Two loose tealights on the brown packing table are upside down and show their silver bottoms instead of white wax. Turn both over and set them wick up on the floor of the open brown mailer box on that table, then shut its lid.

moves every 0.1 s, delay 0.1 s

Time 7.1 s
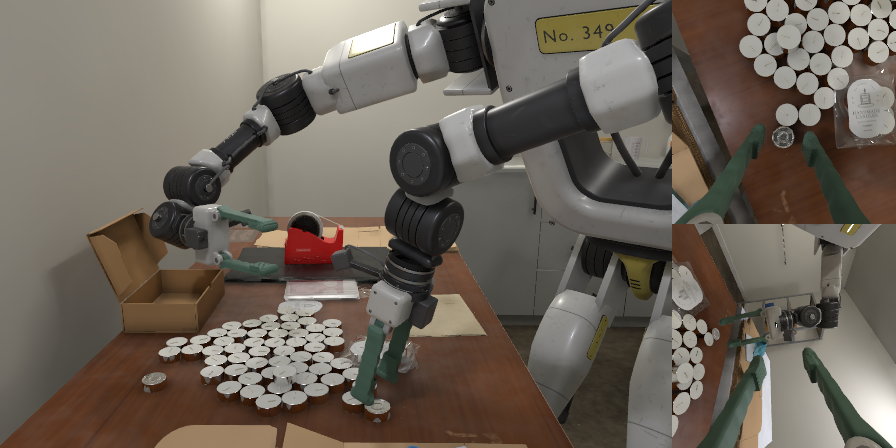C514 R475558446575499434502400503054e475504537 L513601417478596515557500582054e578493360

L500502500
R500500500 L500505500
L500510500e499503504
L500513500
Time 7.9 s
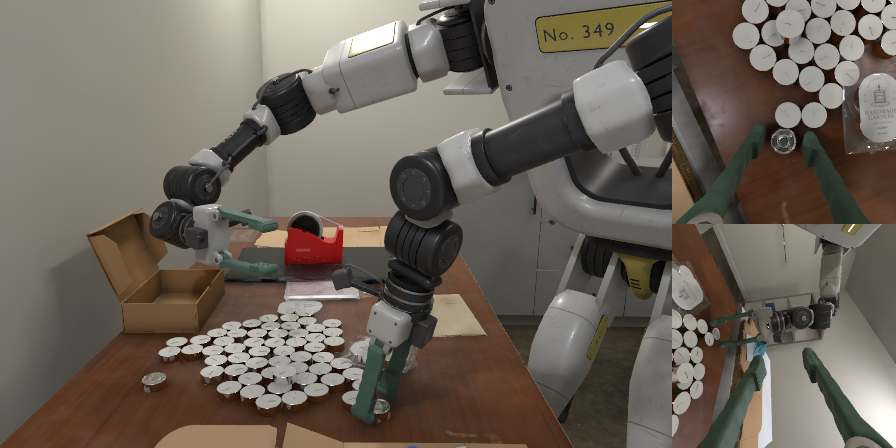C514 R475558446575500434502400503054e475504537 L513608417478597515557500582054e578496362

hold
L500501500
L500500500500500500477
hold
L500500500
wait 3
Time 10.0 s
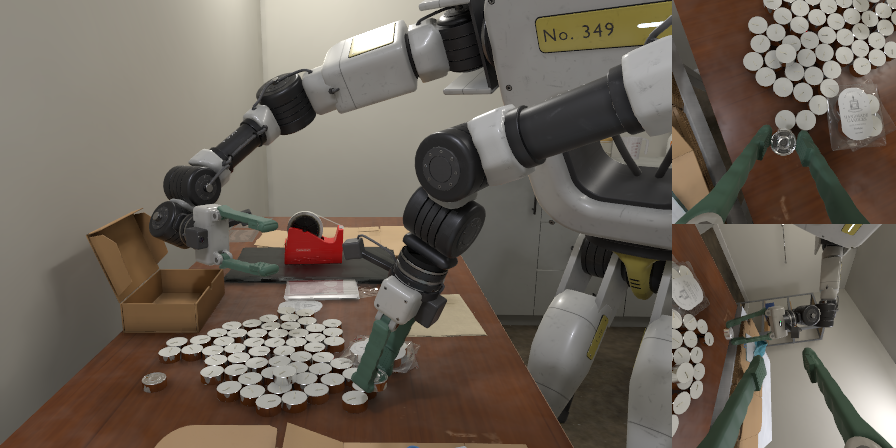C514 R475558446575500434502400503054e475504537 L512596418467591524558499582036e583493352

L496483502511501515500
L496483502512501515500
L495482502512502515500
L496482502512502515500
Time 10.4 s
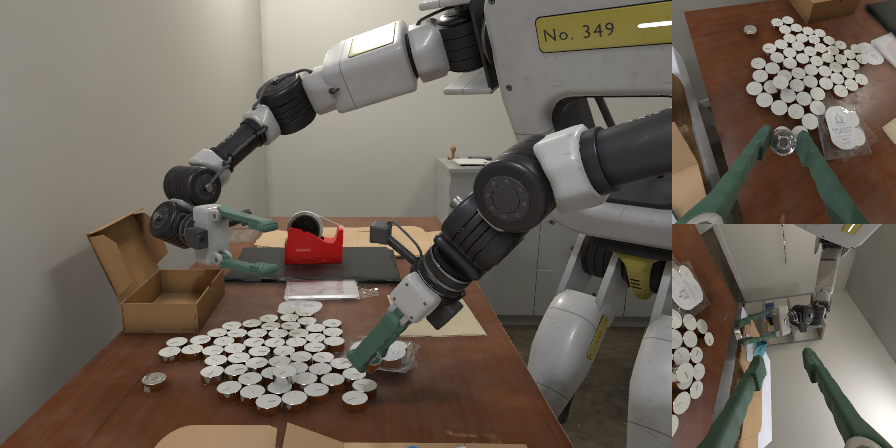C514 R475558446575500434502400503054e475504537 L510588419449576539559499580036e596498339

L496482502512501515500
L496482501512501516500e528520487
L496482501511502516500e525520491
L496482502511502515500e524522495
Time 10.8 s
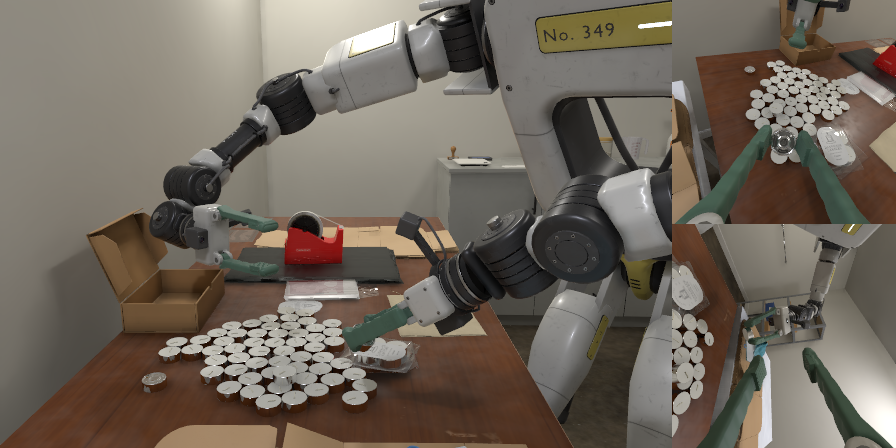C514 R475558446575500434502400503054e475504537 L508580419435556552562499579036e608505332

R501500499 L496482502512501515500e522523499
R503500498 L496482501512501515500e519524501
R508500494 L496482500511501515500e516524504
R513500489 L496482501511502515500
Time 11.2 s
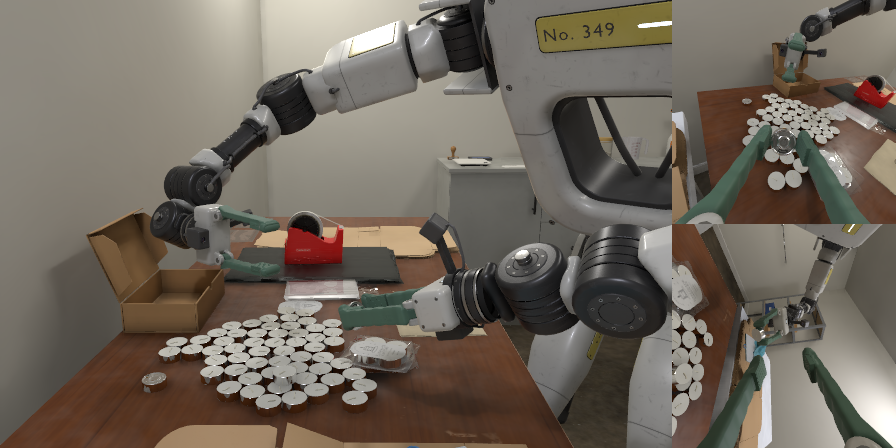C514 R476558445575500434502400503054e475504537 L506572420427531560563500577036e617515331

R518499483 L496482501512501515500
R522499479 L497482501512501515500
R525499478 L497481501511501515500
R524499479 L497482501511501515500
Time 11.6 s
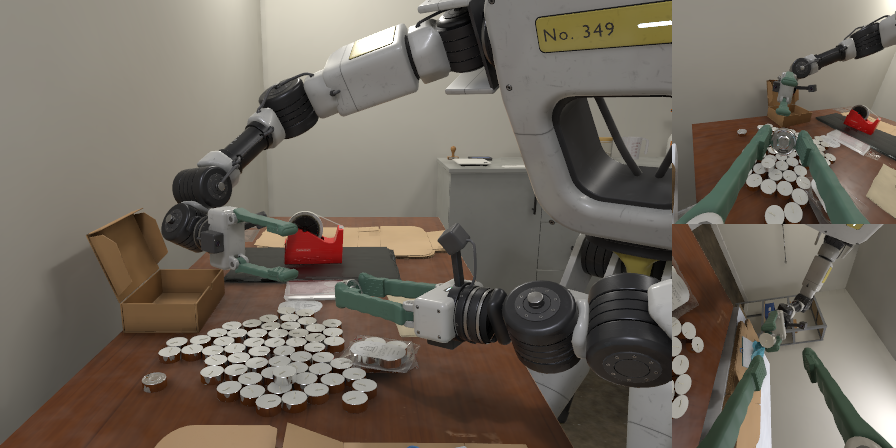C514 R484557437575500434502400503054e476506538 L505564420424504565565501576036e622525334

R524499480e503507502 L497483501511501514500
R523499480e502506501 L498484501510501513500
R522499480e502507499 L499488500508501510500
R520500482e503508497 L499493500505501506500
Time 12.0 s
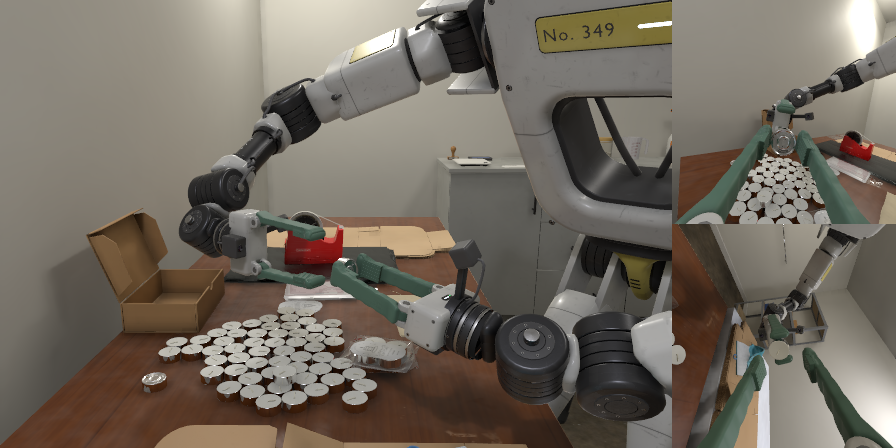C514 R494557428575500434502400503054e477509538 L504557420427479565566503575036e623534342

R518500484e503507496 L499497499502500503500
R516500486 L500499500
R512500490
R507500494
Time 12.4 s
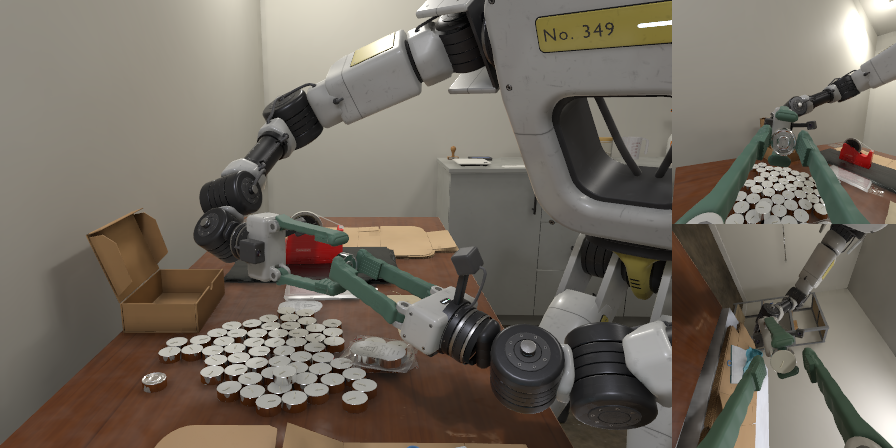C514 R502557422575500434502400503054e478512537 L504556420428474565566503575036e623537345

R503500497
hold
R500500500
hold
R500500500500500500477
hold
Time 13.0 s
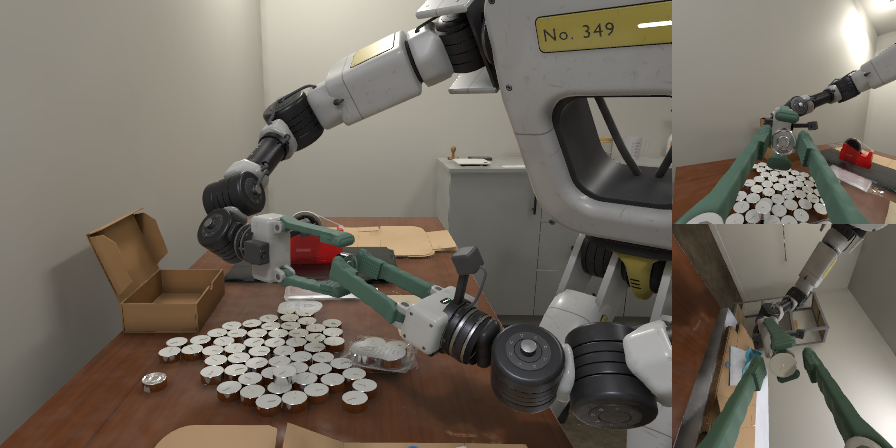C514 R503557420575500434502400503054e479513536 L504556420428474565566503575036e623537345

hold
hold
hold
hold
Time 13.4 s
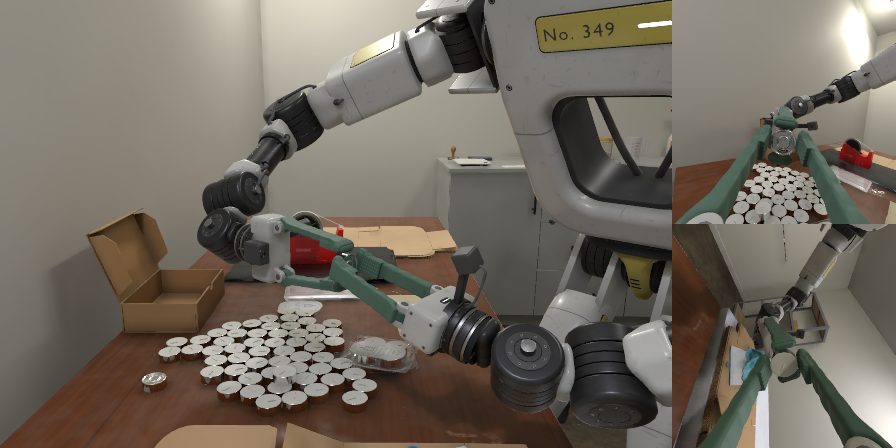C514 R503557420575500434502400503036e479513536 L503556420428474565566503575036e623537345

L500501500500500500518
hold
L500500500
hold
